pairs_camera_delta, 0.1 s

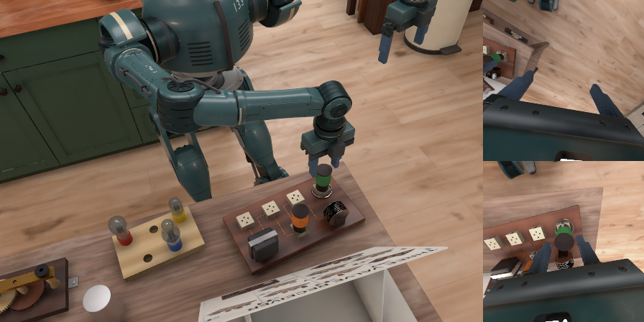R 198 14 977, 7 65 76, 90 -36 23, 50. L 381 -269 973, 7 65 76, 83 -46 31, 110. Base. Camera 884, -7 -65 -76

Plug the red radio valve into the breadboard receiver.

R: position x=-20 y=-18 z=-30 rotation rx=+0.1 ry=+0.0 rz=-0.1 grip=+7 | L: position x=+0 y=+0 z=+0
